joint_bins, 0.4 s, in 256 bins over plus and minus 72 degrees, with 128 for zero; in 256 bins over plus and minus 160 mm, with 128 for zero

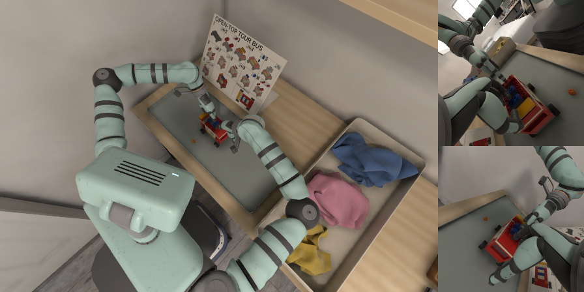R joints 98 29 -67 88 114 -69 7, 485 120 133, 0 1 -100, 2 100 1, 53, tips 13 -5 105, 13 84 105, 5 36 62. L joints 92 85 -79 102 153 -73 -46, 497 246 125, 0 0 -100, 2 100 0, 14, tips 13 -21 89, 14 -58 92, 5 -37 62. Torso joints 154. Base. Camera 227 -146 897, 24 31 -92, 72 -69 -4

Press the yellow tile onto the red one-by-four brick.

128 127 128 127 128 128 128 167 128 128 128 128 128 128 128 128 128 126 127 128 128 127 130 126 47 128 128 128 128 128 128 128 128 128 128 128 128 128
